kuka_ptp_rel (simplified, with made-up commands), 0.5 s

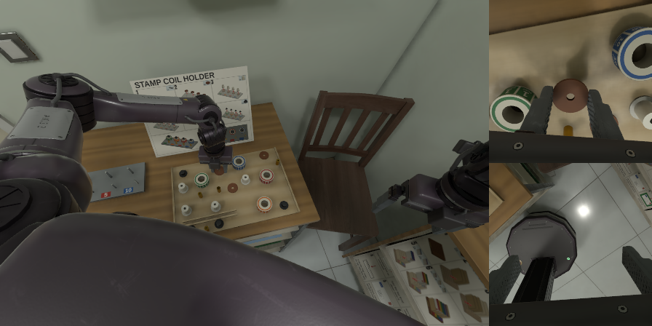R joints -35 129 36 131 -65 19 159, 372 -242 293, 0 0 -100, 0 -100 0, 110. L joints 71 51 -101 93 -64 -14 -30, 447 263 50, 1 0 -100, 34 -94 0, 37. Torso joints 849. Base. Head 22 58. Camera 120 26 726, 49 20 -85, 38 -93 0

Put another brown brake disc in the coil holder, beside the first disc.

R: PTP_REL {A1 -0.08, A2 0.05, A3 -0.03, A4 -0.10, A5 0.05, A6 -0.02, A7 -0.06}
L: PTP_REL {A1 3.28, A2 16.60, A3 1.33, A4 9.81, A5 -2.93, A6 2.21, A7 -3.99}
L: GRIP(0.5)
